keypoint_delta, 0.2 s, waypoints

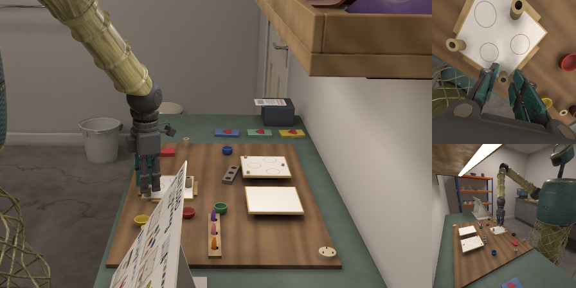R -165 598 1196, 0 100 0, 37 0 -93, 31. Base. Camera 660, 1 38 93, 100 -2 0

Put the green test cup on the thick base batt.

R526476490493500503506500499 B500500500
